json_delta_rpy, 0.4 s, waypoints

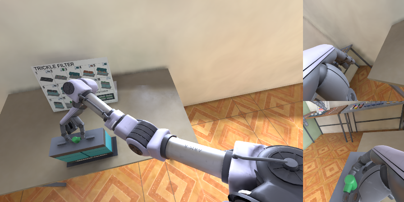R 569 43 997, -64 31 -70, 54 83 -12, 20, tips 15 24 124, 23 71 125, 5 45 63, -12 43 55, -28 40 50. L 502 409 1070, 29 21 -93, -91 -25 -34, 96, tips 15 12 123, 26 -105 124, 5 -106 125, -16 -106 122, -40 -102 103. Base. Head -46 57. Camera 208 -50 1577, 38 -39 -84, -72 -70 0

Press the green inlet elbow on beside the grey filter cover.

{"right": {"position": {"x": -1.5, "y": 1.2, "z": 15.3}, "grip": 0.36, "thumb": {"thumb_x": 0.0, "thumb_y": -10.7, "thumb_z": 0.0}, "index": {"index_x": 1.3, "index_y": 8.8, "index_z": 0.0}, "middle": {"middle_x": 0.0, "middle_y": -0.4, "middle_z": 7.0}, "ring": {"ring_x": 0.0, "ring_y": -1.4, "ring_z": 6.7}, "little": {"little_x": 0.0, "little_y": -1.0, "little_z": 4.0}}, "left": {"position": {"x": 0.0, "y": 0.2, "z": -0.2}}, "base": {"forward": 0.1, "left": 0.2, "turn_left": 0.0}}
